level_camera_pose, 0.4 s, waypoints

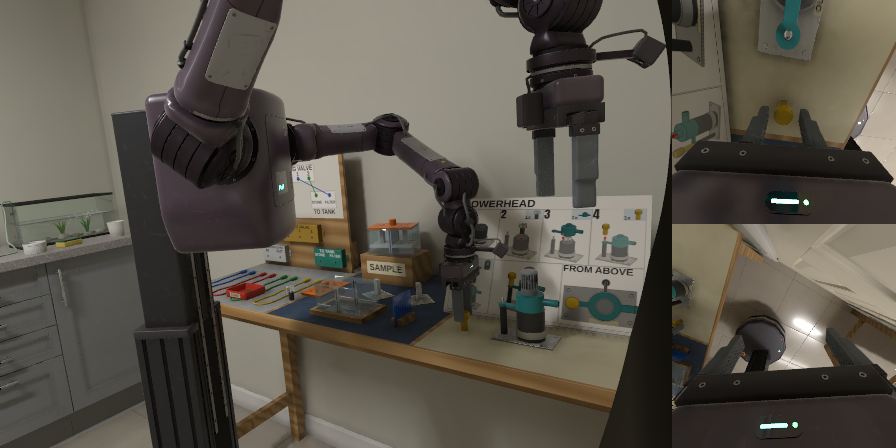R 258 66 529, 0 100 0, -12 0 -99, 110. L 248 370 969, 0 100 0, -57 0 -82, 40. Base. Camera 412, -1 15 99, 100 10 0
R565516382500600500488500401110 L562592492500600500443500418040 B500500500

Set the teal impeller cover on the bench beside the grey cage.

L563568492500600500441500419040
